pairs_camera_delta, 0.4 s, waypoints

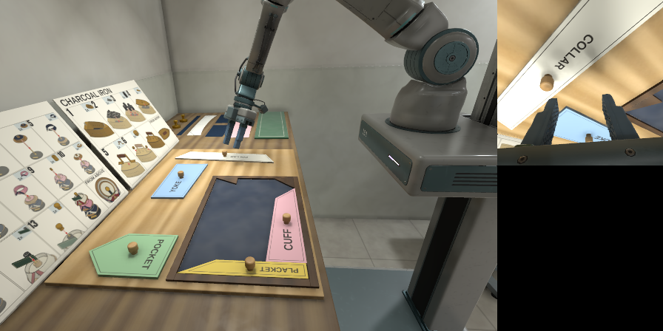R -58 -77 864, -30 94 14, 62 30 -72, 50. Base. Camera 369, -3 -91 -42

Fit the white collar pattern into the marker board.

position x=-16 y=-14 z=+41 rotation rx=+0.0 ry=-1.5 rz=-0.3 | base forward=+0 left=+0 turn_left=+0.0
